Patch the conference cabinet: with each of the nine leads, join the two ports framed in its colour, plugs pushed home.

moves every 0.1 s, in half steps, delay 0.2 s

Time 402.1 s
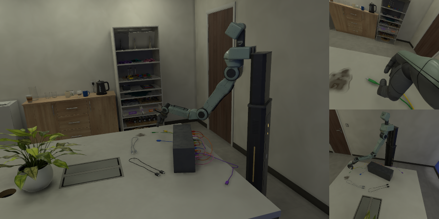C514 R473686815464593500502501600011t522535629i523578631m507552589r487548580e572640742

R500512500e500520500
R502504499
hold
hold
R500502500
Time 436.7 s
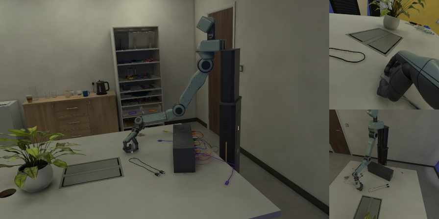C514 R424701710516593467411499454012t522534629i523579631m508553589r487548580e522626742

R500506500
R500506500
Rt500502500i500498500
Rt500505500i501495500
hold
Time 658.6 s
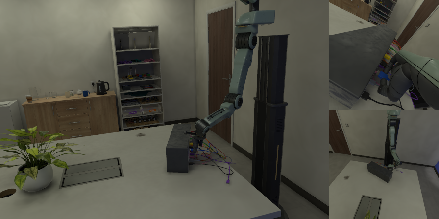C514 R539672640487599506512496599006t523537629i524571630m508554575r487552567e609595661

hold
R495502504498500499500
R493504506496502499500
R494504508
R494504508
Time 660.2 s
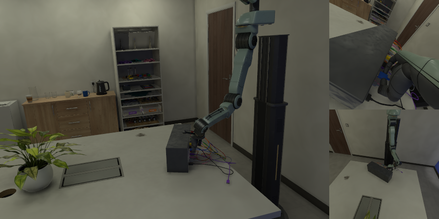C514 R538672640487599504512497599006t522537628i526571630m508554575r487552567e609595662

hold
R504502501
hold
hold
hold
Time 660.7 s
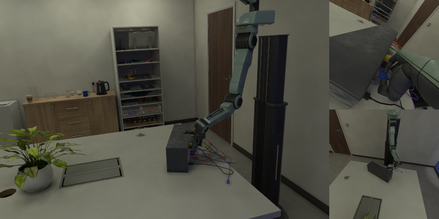C514 R539672640487599504512497599006t522537628i526571630m508554575r487552567e610595662

R501502502
Rt504514495i500488494
R499502502499502498500
R499502504499506498500
R499502504500510500500
R499502502500512500500
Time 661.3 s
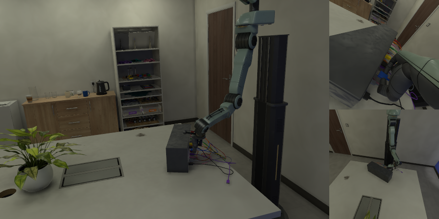C514 R539672640488599505514497599006t524537629i524571630m508554575r487552567e609595661

R497502503499512498500
R495502504
R493502504
R491502505
R488502503498500501500
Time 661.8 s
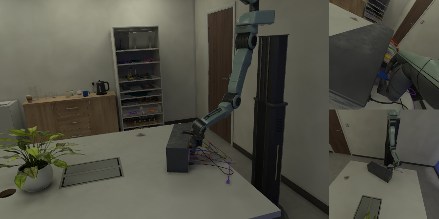C514 R539672641489599506521496598006t524537629i524571630m508554575r487552567e606594660

R487502504
R489504505
hold
hold
hold
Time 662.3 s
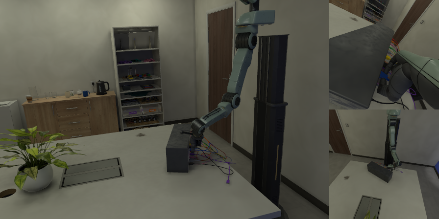C514 R537672641489599506521496598006t524537629i524571630m508554575r487552567e605593659

R501504504498498499500
R507504502498496501500
R510502499
hold
R506500498t501514494i502489494
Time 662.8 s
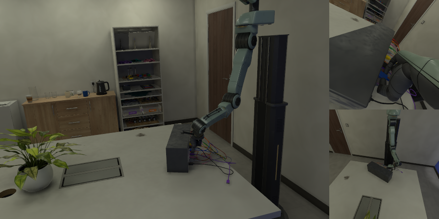C514 R538672640488599506519496598006t524537629i524571630m508554575r487552567e606594660

R501500498
Rt500510496i501492496
Rt501506497i501495497
hold
hold
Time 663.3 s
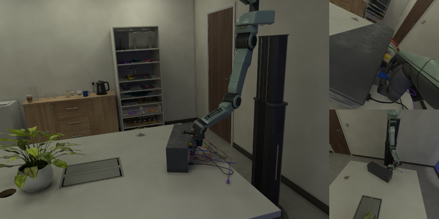C514 R539672640488599505520497598006t523538629i524571631m508554575r487552567e607594660

Rt501506498
hold
R501500502
hold
hold
hold
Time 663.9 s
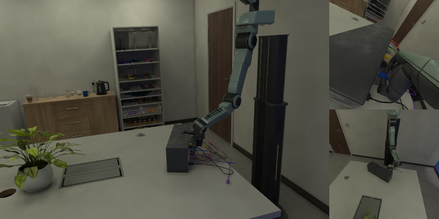C514 R539672640488599505519497598006t524537629i524572630m508554575r487552567e607594660

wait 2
R499500502499496498500
R499500502499492498500
R497500503499490498500t500507497
R497500503499488498500t500508497i501493497
R494502502499490498500t500510496i501492496
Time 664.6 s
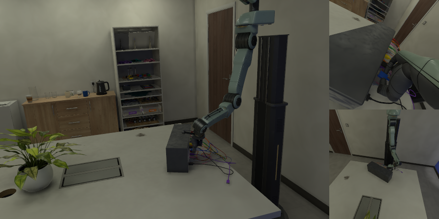C514 R539672640489599504515497599006t524537629i524571630m508554575r487552567e608595661

R492502502t501511496i502490496
R492502502498498501500t501512495i502489495
R492502502t502514494i502488494
R493504504
R493504504
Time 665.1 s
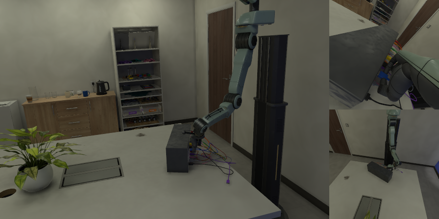C514 R538672641490599504510497599006t523537629i524571630m508554575r487552567e608595661

hold
hold
hold
R502502501500498500500
R509502502500496500500
R511502501498496499500
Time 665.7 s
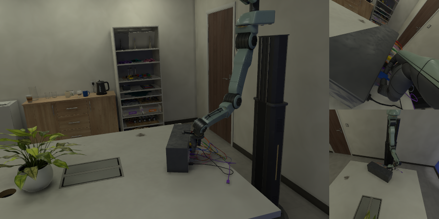C514 R537672641489599504510497599006t523537629i524571631m508554575r487552567e608595661

R509502502
R507502502
R504502501
hold
hold
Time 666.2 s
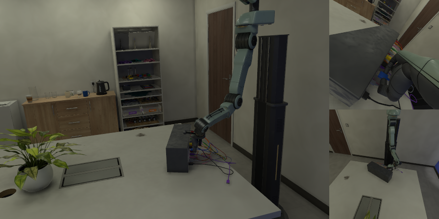C514 R539672640490599504508497600006t523537629i524571630m508554575r487552567e610595662

R500502500
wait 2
R499502502501504502500
R497504503501508504500
R494504502501508502500
R494504502498506501500
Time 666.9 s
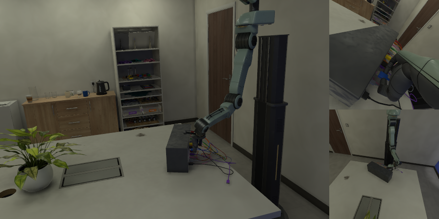C514 R539672640488599505511497599006t523537629i524571630m508554575r487552567e609595662

R492502502
R491502505
R491502505500500500500
R493504504
R493504504
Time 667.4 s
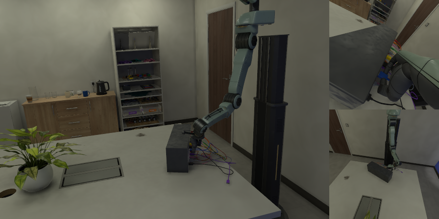C514 R537672641488599505514496599006t523537629i524571630m508554575r487552567e607594660

hold
hold
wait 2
R503502503498498501500
R509502502498496501500
R511500501
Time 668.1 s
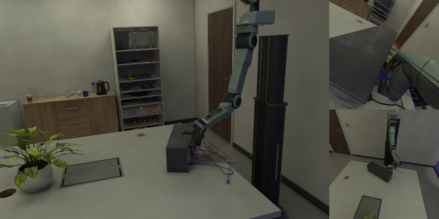C514 R537672641488599505514496599006t523537629i524571630m508554575r487552567e607594661

R509500502
hold
R502500499
hold
Rt501512495i502490495
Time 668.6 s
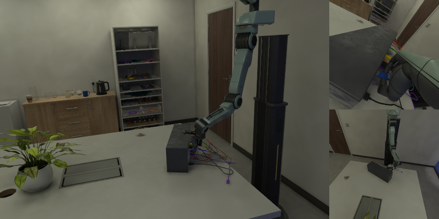C514 R539672640488599505512497599006t523538628i524571631m508554575r487552567e609595661

Rt501508497i501494497
Rt501506498i501495498
hold
R499500502
R498500501500502500500
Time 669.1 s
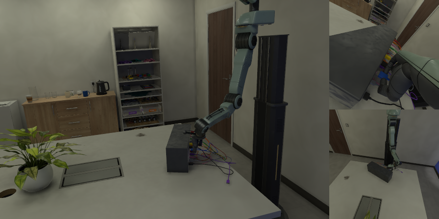C514 R539672640488599505512497599006t523537629i524571631m508554575r487552567e609595661

R496498501
R494498500
R492500500498502501500
R494500502
R494500502
R494502502
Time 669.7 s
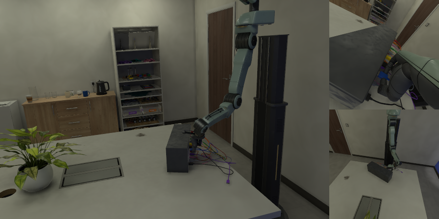C514 R538672641488599504514497599006t523537629i524571631m508554575r487552567e608595661

R494502502t501507497i501494497
R494502502t501508497i501493496
Rt502510496i502491495
Rt502511496i502490495
Rt502512495i502489494
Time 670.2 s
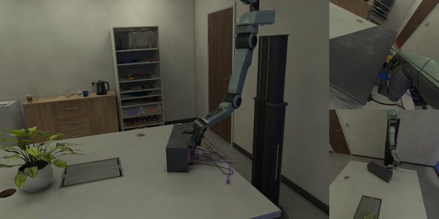C514 R537672641488599505514497599006t522538628i524571631m508554575r487552567e607594661

Rt502514494i502488493
R502502501499498498500
R508502500499496498500t503513494
R511502501500496500500
R511502501
hold
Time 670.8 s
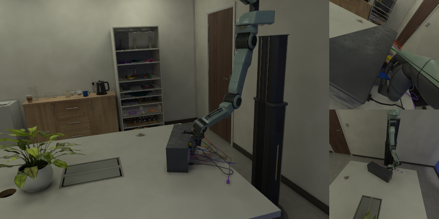C514 R538672641488599505512497599006t523538628i524571630m508554575r487552567e609595661

hold
hold
R498504501501502502500t501513495i502489495
R498506501499502504500i502488494
R499506502499502504500
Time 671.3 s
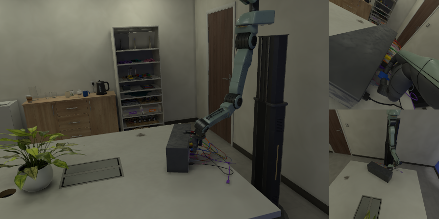C514 R539672641487599505512496599006t523538628i524571630m508554575r487552567e609595661

R497506503499502504500t502513494
R495506504
R493506504
R491506505
R491504505
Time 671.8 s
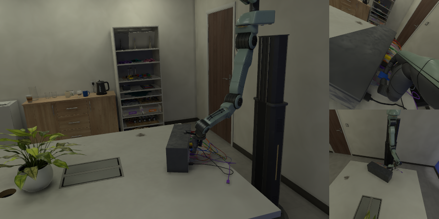C514 R538673641484599506514496599006t523537628i524571630m508554575r487552567e609595661

R493502504
R493502504
hold
R493502504
hold
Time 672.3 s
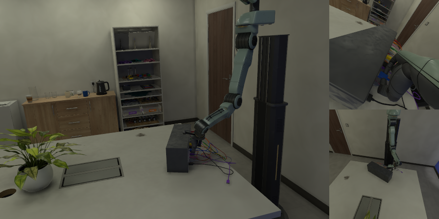C514 R537673641484599506514496599006t523537628i524570630m508554575r487552567e608595661

hold
R493500504498502501500
R492498502498504501500
R490498501496506499500
R490498501
R488498501498502501500
R486498502
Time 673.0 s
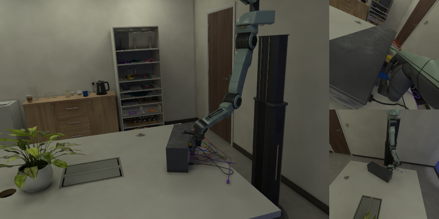C514 R537672641485599505517498598006t522537628i524571631m508554575r487552567e607594660

hold
hold
hold
hold
R492502500t503516493i503486492m500500501r500500501
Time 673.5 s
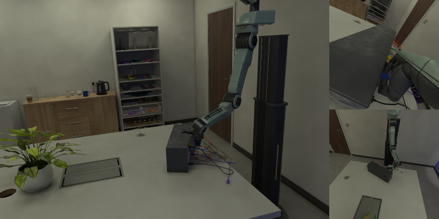C514 R536672641484599505518498598005t522538628i524571631m508554575r487552567e607594660

R492504500498502501500t505525487i505478485
Rt505529484i506475482
R489506499500502500500t506530484i506474482
R487506500499502498500
R485504500498502499500
R483504499496502501500i506473481r500500499
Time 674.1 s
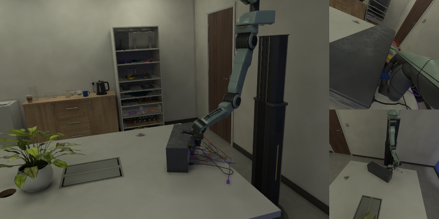C514 R536672641484599506520497598004t521539628i524571631m508554576r487552568e605593659

R481504499496502501500
Rt506528483
hold
hold
hold
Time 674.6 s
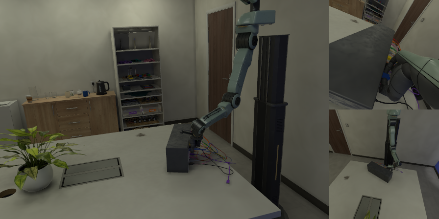C514 R535672641484599506522497597004t520539628i524571631m508554576r487552567e604593659

hold
R484504501499498504500
R484504501498498507500
R484506501498498509500
R482506501498498509500
R480506502498496507500
R479504500498496507500
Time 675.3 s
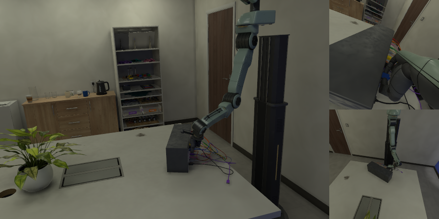C514 R535672641479597508523497597004t520540628i524571631m508554576r487552567e606593659

R477504501
hold
hold
R479504500500498500500
R479504498504498499500
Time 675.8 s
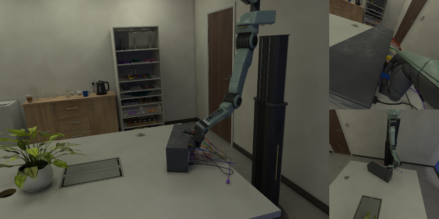C514 R535672641476597509523497597004t520540628i524571631m508554576r487552567e607594659

R480502497504496499500
R480500497504496499500
hold
R480500497500498500500
hold
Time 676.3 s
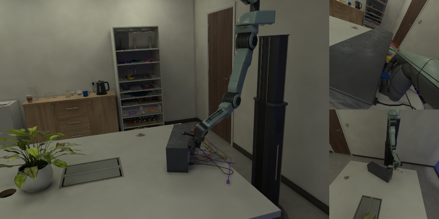C514 R535673641477596513522492597004t520540628i524572631m508554576r487552567e605592657

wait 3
R479498500
R477498501
hold
hold
R477498499
hold
hold
R477500499498502501500
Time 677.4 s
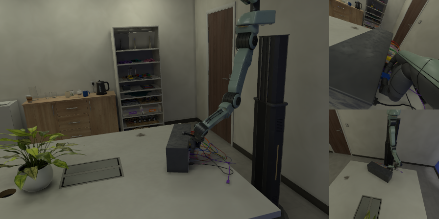C514 R535673641477596513522492597004t519540628i524572631m508554576r487552567e604592657

R476500497498504501500
R477500494498502501500
R477500492
hold
hold
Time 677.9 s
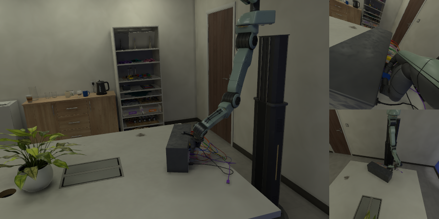C514 R534673641477596513525493596003t518541627i524572631m508554576r487552567e603592656

R487500498
R496498501t506521489i505478487
R498498501t502508497i502492497
R499498498t499500500i500500501
R512498497497502497500i500501500
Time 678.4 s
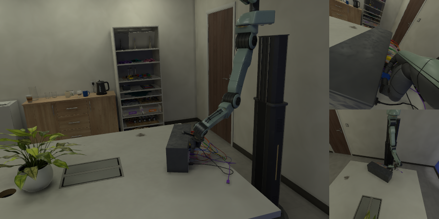C514 R535673641477596513525493597004t519540628i524572631m508554576r487552567e605593657

R524500495494506493500t500499499
R529502498488508489500i500500499
R523502499486508488500t500501499i500498499
R513502500486508489500t504501500i500497498m500499513r500497512
R504502501489508491500t505506499i502492496m500499511r500497511
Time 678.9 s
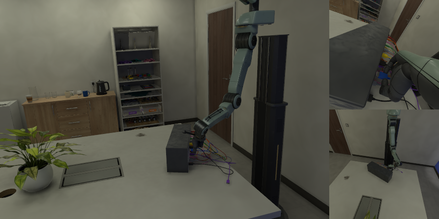C514 R541673640485599505530500595007t518538628i524574632m508554577r487551567e607594660

R498502501t504511496i502488494m500500505r500499505
Rt503515494i503486493m500500496r500500497
Rm500500496
Rt502514494m500500496r500500497
Rt502513494i501487493m500500496r500501497
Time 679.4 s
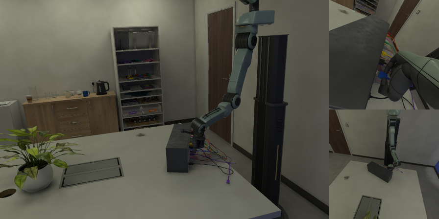C514 R541673640488599502533502594004t521539628i525573631m508553583r487549574e606594660

Rt502511495i501488494r500501497
Ri501489495m500500497r500501497
Rt502510496i502490495m500501497r500501497
Rt502511495i502489494
R496496501503496497500t502512494i502487493r500502498
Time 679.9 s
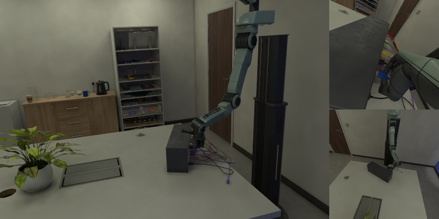C514 R541673640488599502533502594005t521539628i524573631m508553577r487550569e606594660

R490494503509492495500t502513494
R488494501511492495500
R491496498509492495500
R496498499
hold
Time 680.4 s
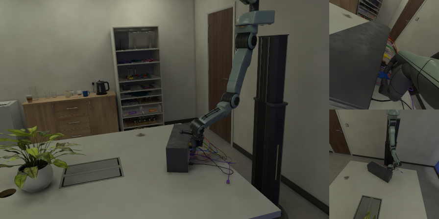C514 R539672640492599508527494596005t520539628i524573631m508554576r487552567e603592657

hold
R498500501501498502500
R496500501500496506500
R494500500
R494500500
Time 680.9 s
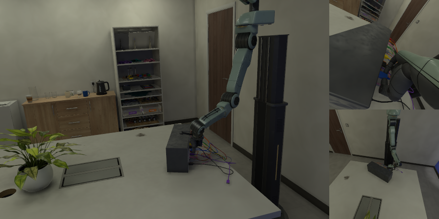C514 R538672640489599508525495597005t520539628i524573631m508554576r487552567e604592658

R492500502
R492500502
R490500501
R490500501
hold
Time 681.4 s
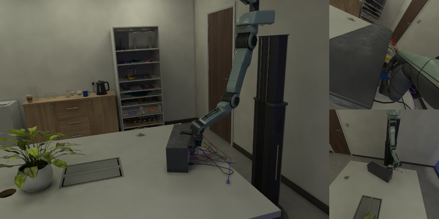C514 R537672641489599508525495597005t519539628i524573631m508554576r487552567e603592657

R492500500
hold
hold
hold
hold
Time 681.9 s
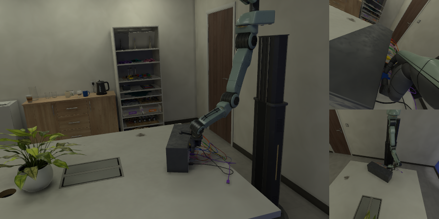C514 R536672641489599508525495597005t519539628i524573631m508554576r487552567e602592657

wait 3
R496500499500500500500t504520490i504480488r500499501
R493500498501500502500t506527484i506473482
R491500497t506528483i506473481
R489500497499502502500i505472481
R487500498i506471480
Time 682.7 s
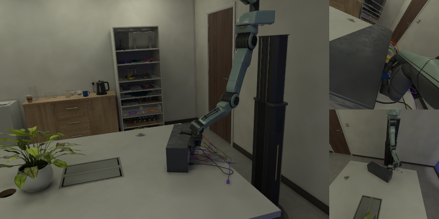C514 R536672641488599509526495597004t517540627i524573632m508554576r487551568e602591657

R485500498501502502500r500501499
R482500497
R480500497499500502500
R480500497
Rt510527483
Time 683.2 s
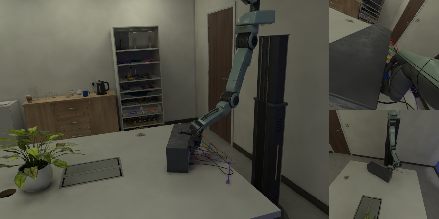C514 R535672641486599509527495596004t516541627i524574632m508554576r487552567e601591656

hold
hold
R484500496499504502500
R482500497499510502500
R480498496498510501500
R478498496498510501500
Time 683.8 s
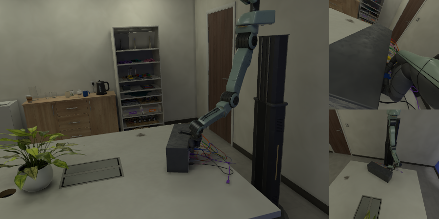C514 R535672640485598509530496595003t516542627i524573631m508554576r487552567e600591656

hold
R477498499
hold
hold
R489500499500496500500
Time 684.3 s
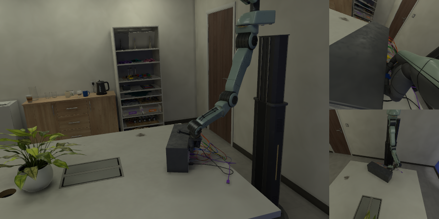C514 R534672640485598509535496593002t515542627i524573631m508554576r487552567e599590655

R501500502500492500500t508520489i505478486
R501500502t502507497i501491496
R499498502501498498500t499500499i500500501
R498498501i500501500
Rt500500499i500501500
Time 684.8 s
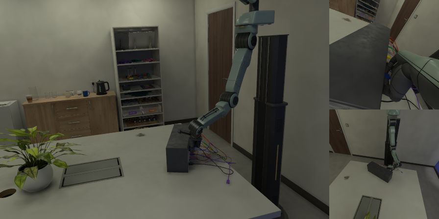C514 R535672641485598509532496595005t515540627i524573632m508554576r487552567e601591656

Rt500499500i500501499
R500500500t500497500i500502499
R500500500t502493502i499506499m500499504r500498504
Rt505493501i499507499m500499508r500497507
Rt505496501m500498509r500497508
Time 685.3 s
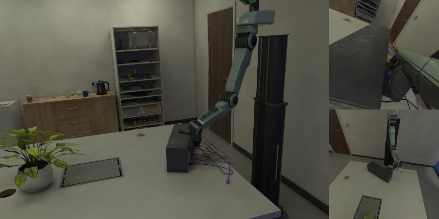C514 R535672640485599509532496595009t515536627i523576631m508553577r487552568e601591656

R501502502t504500500i499504500m500500507r500499507
Rt503501501m500500505r500499505
Rr500500504
Ri500501501m499500502
hold
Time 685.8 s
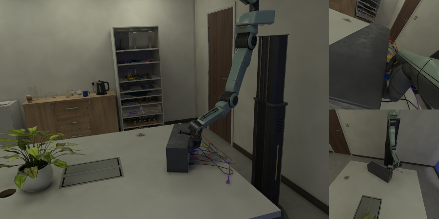C514 R535672640486599509532496595015t522533629i523581630m508552588r487548579e600591656

hold
R506500500498500501500i500500501
R515498500496500499500
R521500500493500498500i500499501
R525502501491502498500i500499500
R523506501491502498500i500498500
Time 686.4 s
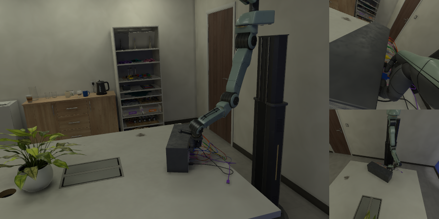C514 R538672640486599507532498595015t522533629i523581631m507552589r487549580e603592658

R517508501493502498500i500499499
R508508500
R502508501498500499500
hold
hold
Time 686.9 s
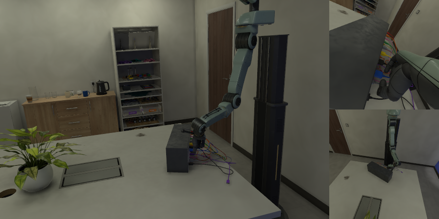C514 R541674640488599502533502594014t522533629i523580630m507552589r487549580e607594661

Rt500501500i500498500
Rt500504500i500495500
hold
Rt500504500i501495500
hold
hold
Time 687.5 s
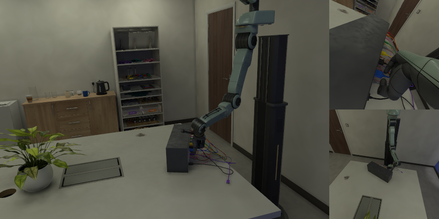C514 R541674640488599501533503594008t522537629i524575631m507552589r487549580e607594661

Rt500501500i500499500
Rt500497500
Rt501503497i501494497m500500499r500500499
Rt500499500i500499500m500500501r500499500
Rt500501500i500499500
